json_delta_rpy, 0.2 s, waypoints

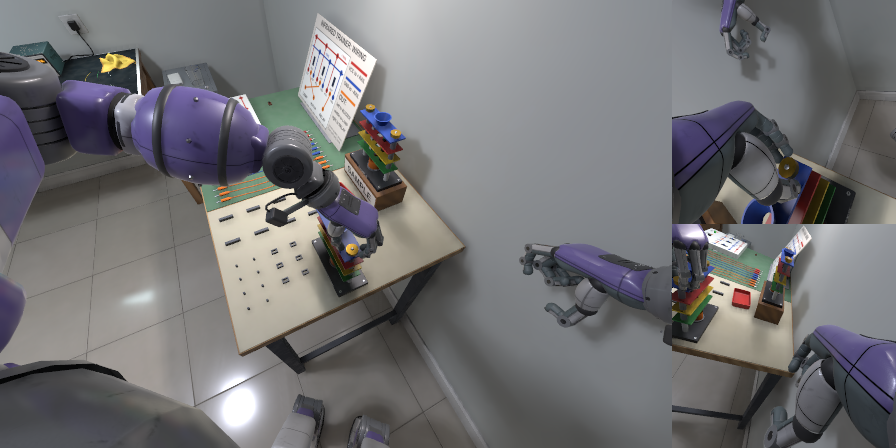R 327 -247 202, -7 16 -98, 91 42 0, 30, tips 16 16 107, 16 78 108, 6 44 74, -10 40 66. L 346 58 167, 1 1 -100, -8 100 1, 29, tips 15 -25 124, 23 -69 125, 7 -68 125, -10 -40 66. Base. Camera 93 20 605, 56 16 -82, 27 -96 0

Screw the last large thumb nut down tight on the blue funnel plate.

{"right": {"position": {"x": 0.0, "y": -0.1, "z": 0.1}, "thumb": {"thumb_x": -0.6, "thumb_y": -0.2, "thumb_z": -0.5}, "index": {"index_x": -0.2, "index_y": 0.1, "index_z": 0.0}, "middle": {"middle_x": 0.0, "middle_y": 0.1, "middle_z": 0.0}, "ring": {"ring_x": 0.0, "ring_y": 0.0, "ring_z": 0.1}}, "left": {"position": {"x": -1.9, "y": -1.8, "z": 0.1}, "rotation": {"roll": -0.5, "pitch": -0.1, "yaw": 20.2}, "thumb": {"thumb_x": 0.1, "thumb_y": 0.1, "thumb_z": 0.1}, "index": {"index_x": 0.0, "index_y": 0.2, "index_z": 0.0}, "middle": {"middle_x": 0.0, "middle_y": 0.3, "middle_z": -0.1}, "ring": {"ring_x": 0.0, "ring_y": 0.0, "ring_z": 0.2}}}
